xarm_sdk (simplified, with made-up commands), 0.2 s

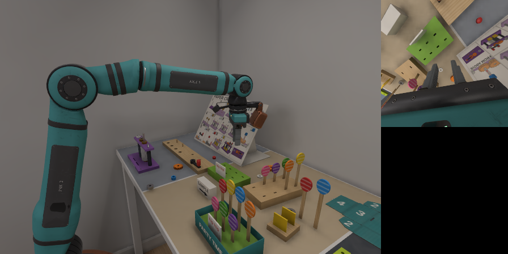R 690 -309 948, 0 0 -100, 75 66 0, 32. Base. Camera -48 -721 1281, 71 63 -31, 66 -75 -4
arm.set_servo_cartesian([690.4, -309.0, 948.4, 179.7, -0.1, 131.6])
arm.set_gripper_position(245)
base.move(0.0, 0.0, 0.0)

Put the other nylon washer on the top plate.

arm.set_servo_cartesian([707.6, -362.8, 926.6, 179.9, -0.2, 131.0])
